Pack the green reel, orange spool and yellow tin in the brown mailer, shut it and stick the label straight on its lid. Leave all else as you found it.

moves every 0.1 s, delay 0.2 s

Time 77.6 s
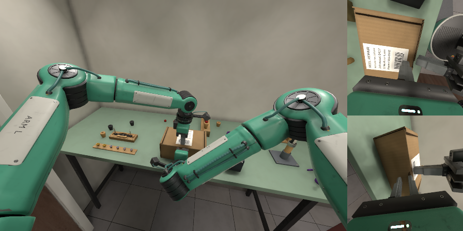C531 R516609357520538591508407537040e582535319 L514604370500600500479500402008e432524338

R523481471500500500533e510484493 L479470505500500500530e471488489
R523483472500501500538e510485493 L477472507499500501540e470490489
R521484475e508487493 L476473508e470491489
R518486479e506488494 L477474508500500500532e471491488
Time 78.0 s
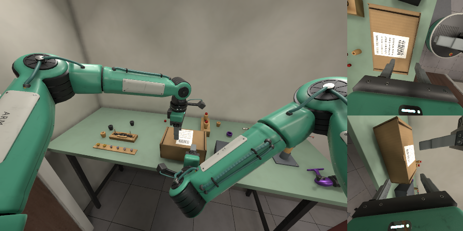C531 R526600343520537591508407536110e589528316 L504589373500600500478500402087e424519335

R512493488500500500500 L479476507500500500500e473492488
R505499496 L482480505e477493489
L490489504e483496492
R501502502 Le488500496
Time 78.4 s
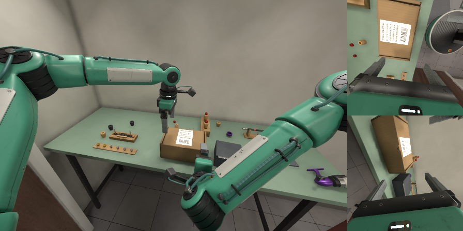C531 R529597339520537591508407536110e594524314 L496580375500600500478500402110e417515331

hold
L502501501
hold
hold
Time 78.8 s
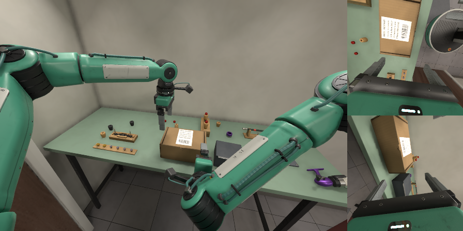C531 R529597339520537591508407536110e594525314 L495579375500600500478500402110e416515331

hold
R501501501 L501501501
hold
hold
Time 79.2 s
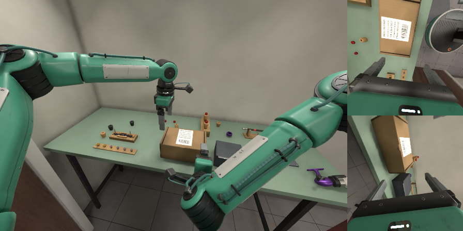C531 R529597339520537591508407536110e593525314 L494579375500600500478500402110e416515331

hold
L502501501
hold
hold
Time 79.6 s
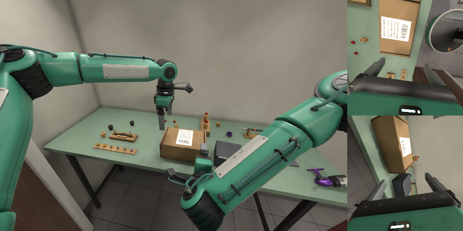C531 R529597339520537591508407536110e593524314 L495579375500600500478500402110e416515331

hold
hold
hold
hold
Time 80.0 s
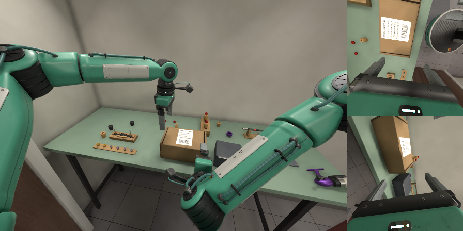C531 R529597339520537591508407536110e593524314 L495579375500600500478500402110e416515331

hold
hold
hold
hold
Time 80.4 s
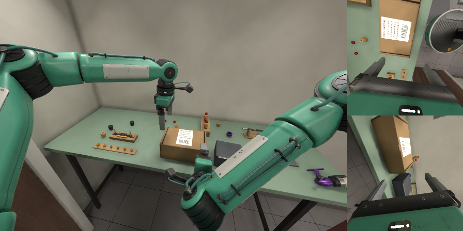C531 R529597339520537591508407536110e593524314 L495579375500600500478500402110e416515331

hold
hold
hold
hold
